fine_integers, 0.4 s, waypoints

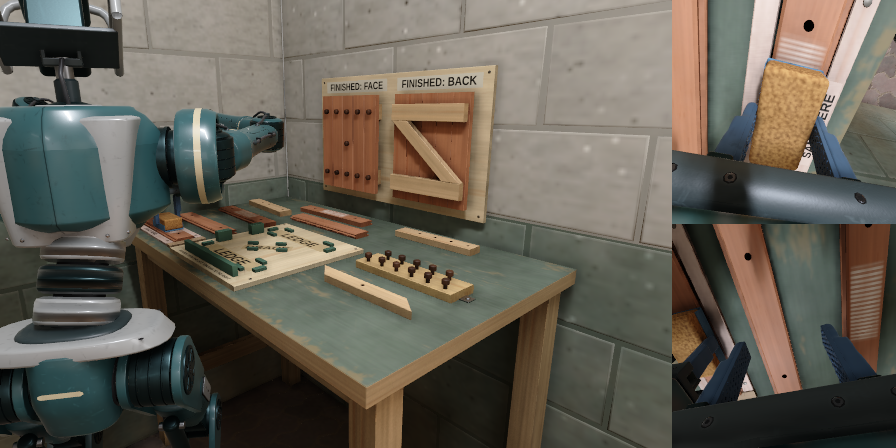R 574 -172 113, 0 1 -100, 50 -87 -1, 72. L 491 -55 44, 1 0 -100, -50 87 0, 51. Base. Camera -855 -307 361, 95 -18 -26, -19 -98 -1
57389,-17190,11328,-30276,-8119,14,7221,49139,-5479,4410,-8094,30249,13,5086,0,0,0

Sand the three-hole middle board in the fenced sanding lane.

57511,-17169,11227,-30273,-8120,40,7221,48855,-5456,3710,-8155,30306,69,4115,31,10,6
